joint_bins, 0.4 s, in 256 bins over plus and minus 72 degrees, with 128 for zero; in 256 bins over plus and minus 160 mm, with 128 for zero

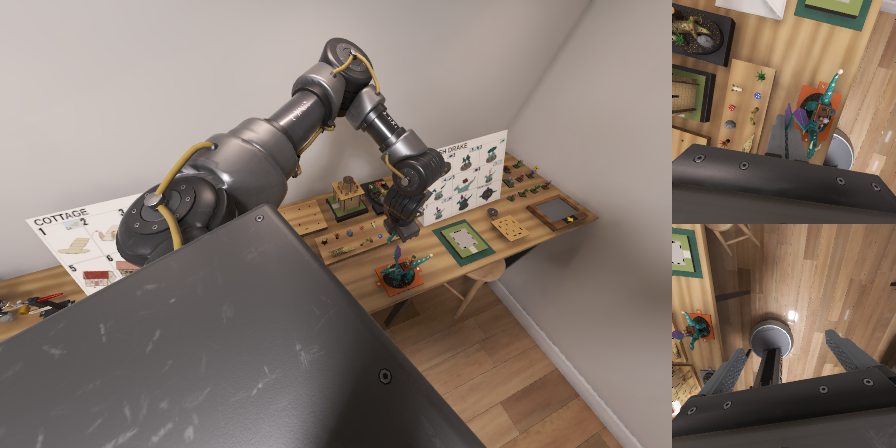R joints 131 33 -122 104 -75 30 156, 513 -279 449, 0 0 -100, 0 -100 0, 110. L joints 97 30 -123 117 -63 -24 -22, 502 244 192, 29 7 -95, -27 -95 -16, 1. Torso joints 922. Base. Head 50 53. Camera 98 58 760, 39 47 -80, 77 -64 0

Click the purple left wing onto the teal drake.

128 128 128 128 128 128 129 255 123 86 114 134 111 105 133 0 129 128 128 128 128 128
